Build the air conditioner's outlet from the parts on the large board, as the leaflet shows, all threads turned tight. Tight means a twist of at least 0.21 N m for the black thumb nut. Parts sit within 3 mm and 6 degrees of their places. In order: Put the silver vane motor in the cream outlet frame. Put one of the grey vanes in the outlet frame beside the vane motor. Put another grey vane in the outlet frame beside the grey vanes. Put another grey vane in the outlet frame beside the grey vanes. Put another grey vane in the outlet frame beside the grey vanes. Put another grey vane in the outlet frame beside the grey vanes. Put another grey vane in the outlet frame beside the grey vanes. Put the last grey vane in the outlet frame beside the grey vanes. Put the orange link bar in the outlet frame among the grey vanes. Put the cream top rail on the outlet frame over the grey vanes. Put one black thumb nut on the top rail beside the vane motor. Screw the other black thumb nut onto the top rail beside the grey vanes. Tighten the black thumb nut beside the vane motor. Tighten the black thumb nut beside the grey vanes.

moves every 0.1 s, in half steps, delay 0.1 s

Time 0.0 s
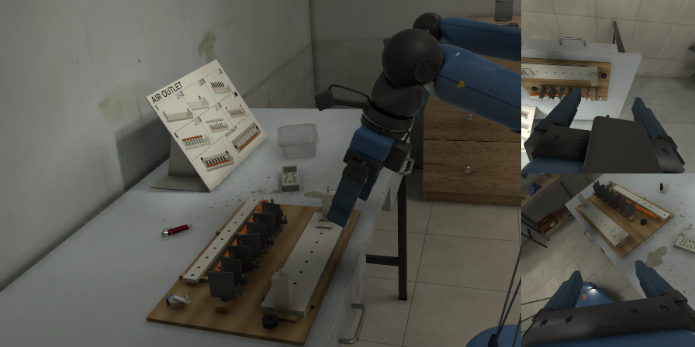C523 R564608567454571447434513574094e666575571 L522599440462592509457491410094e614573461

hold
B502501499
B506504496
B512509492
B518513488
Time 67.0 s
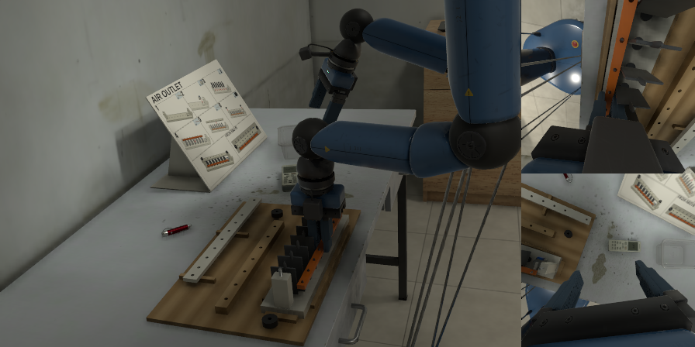C523 R523610584461591515484477596094e618575546 L515650499501600503406500535013e572576444

hold
hold
hold
L500496500
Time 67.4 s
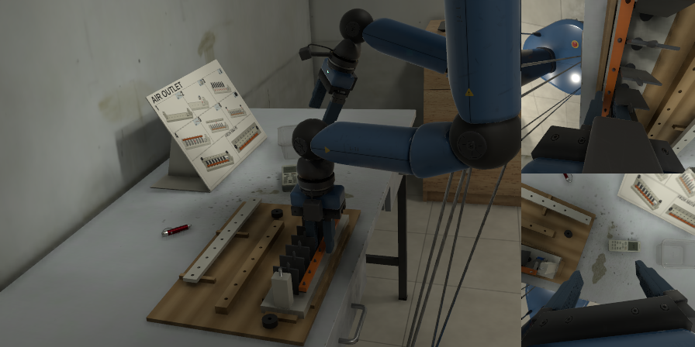C523 R523610584461591515484477596094e618575546 L515650498501600503406500535022e572577444

L500480500
L500462500
L498438500
L495422503
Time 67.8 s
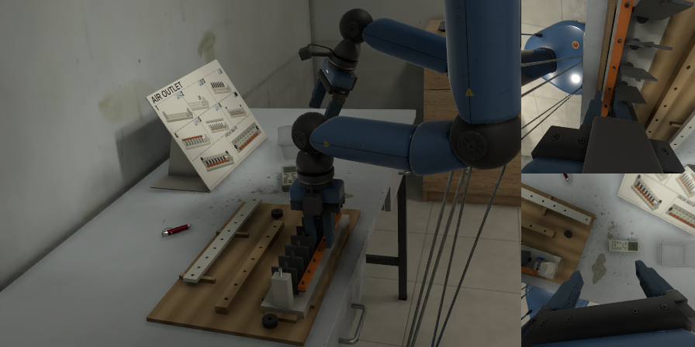C523 R523610584461591515484477596094e618575546 L515646498501600502406500535024e572576444

L478436512
L456464523498500500522
L436494532
L421516540
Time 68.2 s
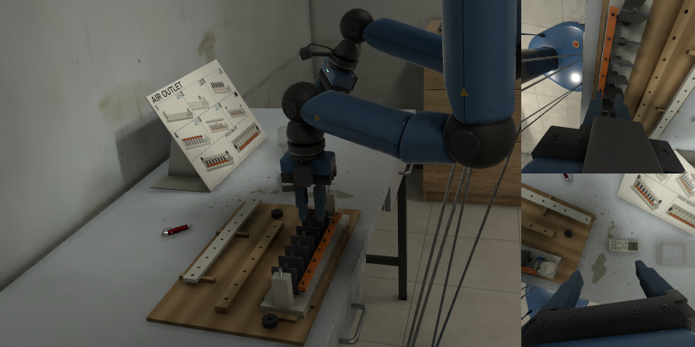C523 R523610583461591515484477596094e618575546 L511633500501600502406500535024e569577447

L416524545
L416526545
L416526543
L416524543499502502500
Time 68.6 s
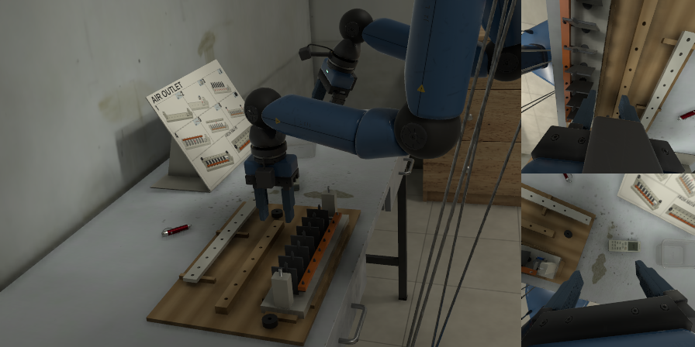C523 R523610584461591515484477596094e618575546 L492638511501600501406501535046e553576460

L416524543
L418526543
L424526541
L433524537
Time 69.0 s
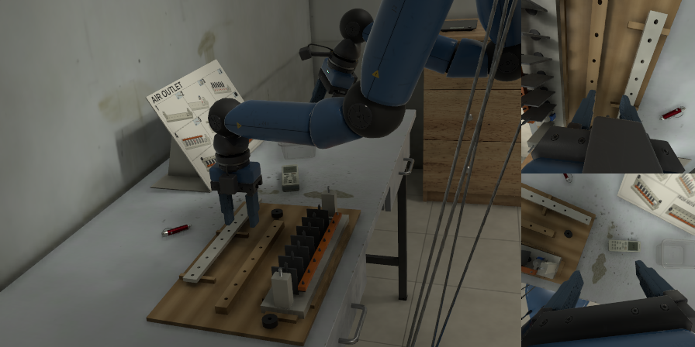C523 R523610584461591515484477596094e618575546 L475643519501600500406501535046e535570473

L456526523
L482528509
L496518501
hold
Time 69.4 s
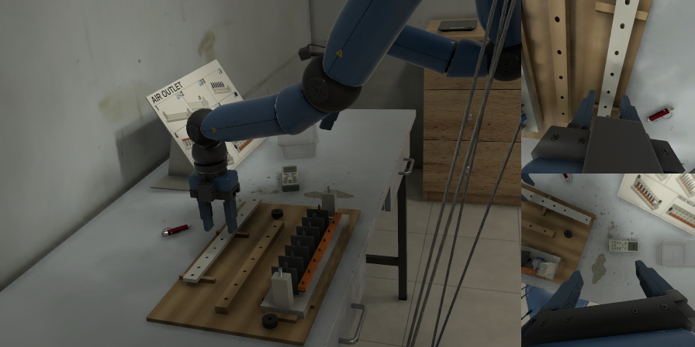C523 R523610584461591515484477596094e618575546 L462650526501600500406501535046e522561482

hold
hold
L500512500
L498524499
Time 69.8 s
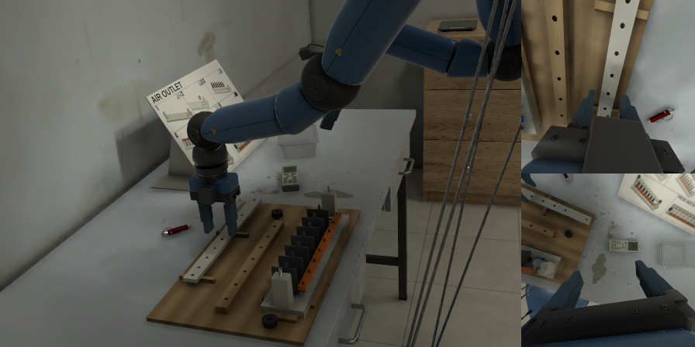C523 R523610584461591515484477596094e618575546 L462650526500600500406500535046e522561482

L498528499
L500524498
L502514500
hold
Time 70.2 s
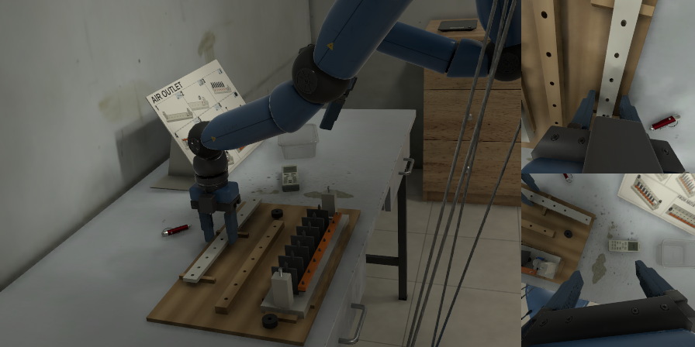C523 R523610584461591515484477596094e618575546 L462656525500600500406500535046e518558484

hold
L500500500500498500460
L500500500500498500460
L500500500500500500460
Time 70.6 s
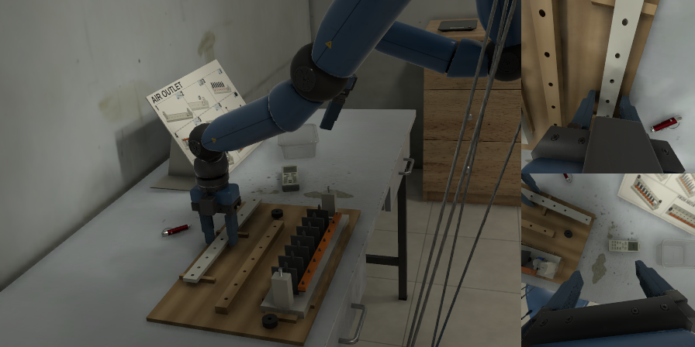C523 R523610584461591515484477596094e618575546 L462657525500600500406500535046e518558485

hold
L500498500500500500467
hold
hold
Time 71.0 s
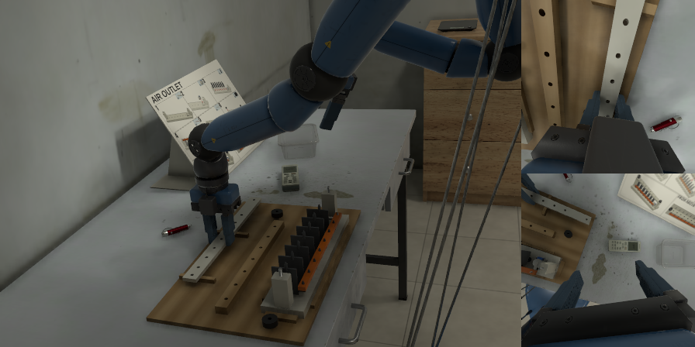C523 R523610584461591515484477596094e618575546 L462657526500600500406500535030e518558485

L502500500
hold
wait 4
L500478498
L505458497
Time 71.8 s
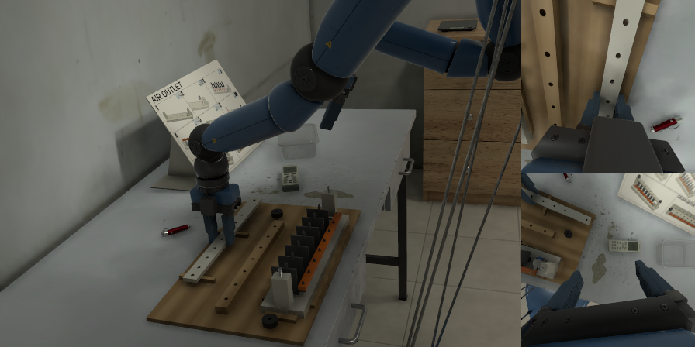C523 R523610584461591515484477596094e618575546 L462657525500600500406500535030e518558485

L521452486
L537448474
L555454464
L573466453
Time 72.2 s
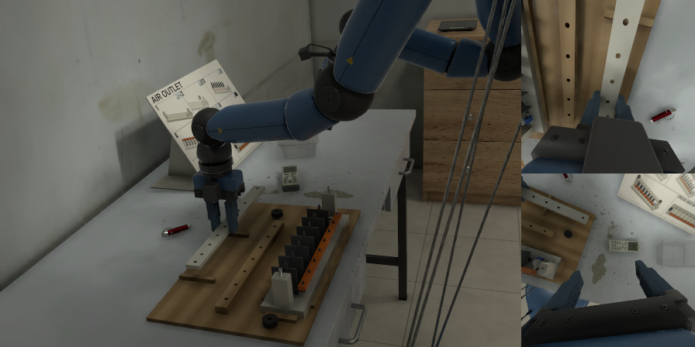C523 R523610584461591515484477596094e618575546 L465648523500600501406500535030e529566477

L584474446
L587476444
L587478444
L585478444
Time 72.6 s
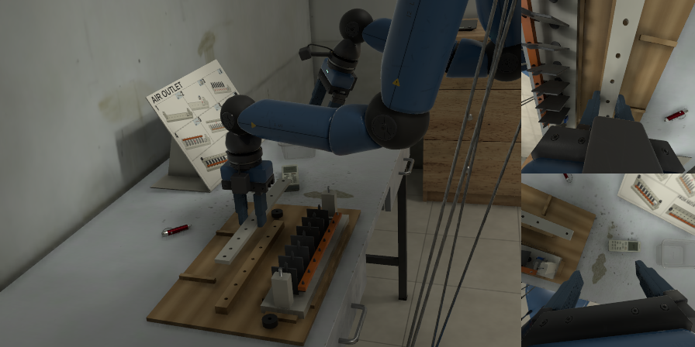C523 R523610584461591515484477596094e618575546 L481640513500600501406499535030e548575464

L582480447
L576480450
L558488461
L534502477
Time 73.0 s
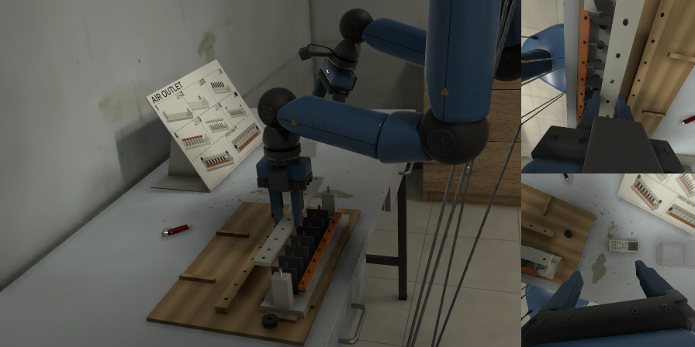C523 R523610584461591515484477596094e618575546 L500635501500600501406500535030e565577451

L514510490
hold
hold
hold
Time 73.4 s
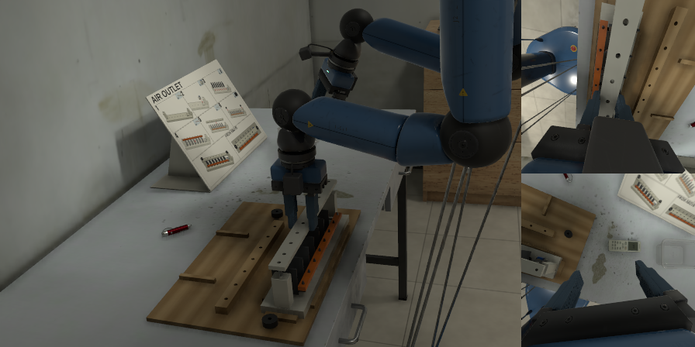C523 R523610584461591515484477596094e618575546 L506636496500600500406500535030e569577447

hold
L502500500500498500500
hold
L500504500
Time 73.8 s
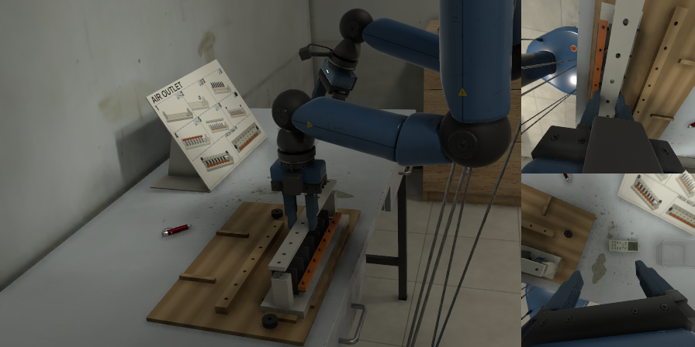C523 R523610584461591515484477596094e618575546 L506636496500600500406500534030e569577447

L500506500
L500506500
L500506500
hold
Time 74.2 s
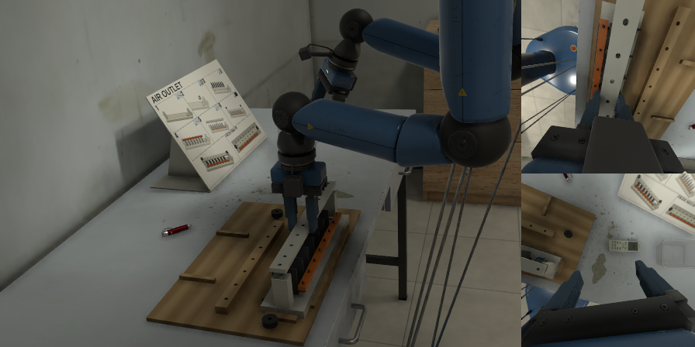C523 R523610584461591515484477596094e618575546 L506637496500600500406500534030e569577447

hold
hold
L500504500
L500510500
L500512500
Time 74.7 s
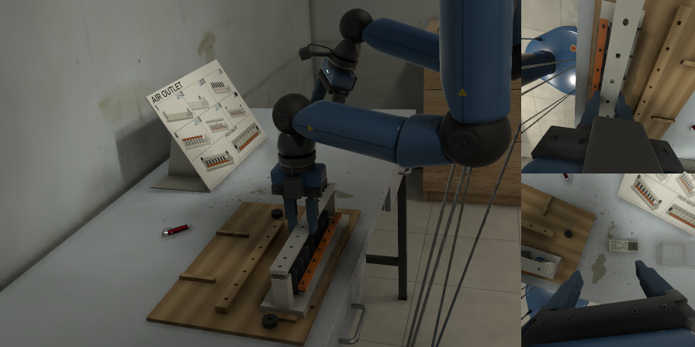C523 R523610584461591515484477596094e618575546 L506638496500600500406500534030e569577447

L500510500
L500506500
hold
hold
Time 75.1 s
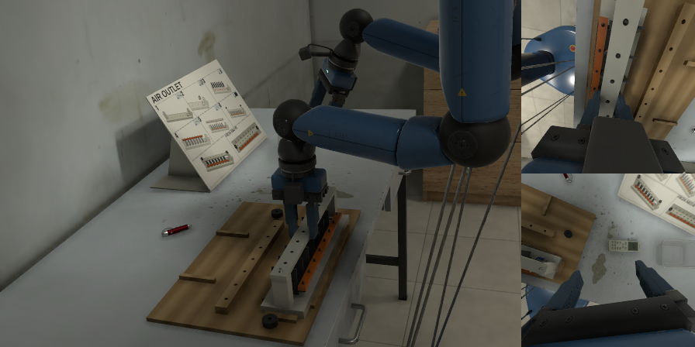C523 R523610584461591515484477596094e618575546 L506640496500600500406500534030e569577447

L500500500500500500514
hold
hold
hold
hold
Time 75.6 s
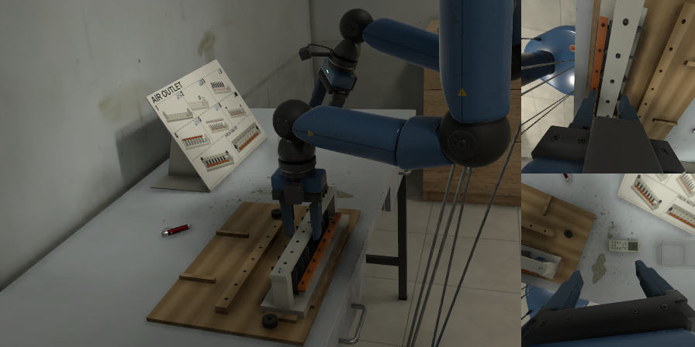C523 R523610584461591515484477596094e618575546 L506640496500600500406500534044e569577447

hold
L500490502502502500500
L499470506502506501500
L495466522503522503500
L491478546503548505500
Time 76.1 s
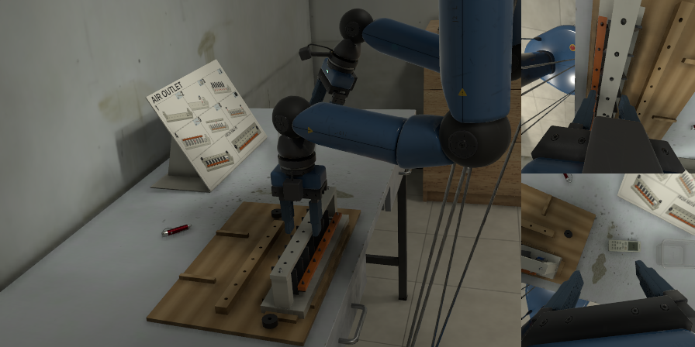C523 R523610584461591515484477596094e618575546 L506637497500600501407499536044e569577447

L485492563504568507500
L481500573504578509500
L482504577506580509500
L484504576505580511500
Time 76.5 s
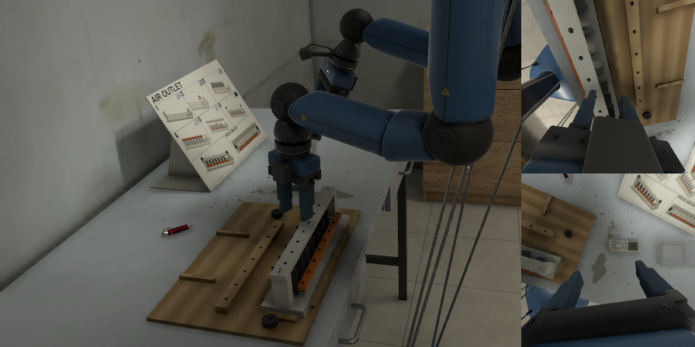C523 R523610584461591515484477596094e618575546 L503635510496600505434493575044e563577452

L483502574503580514500
L483502574503580514500
L481504575502580516500
L481504575502578516500
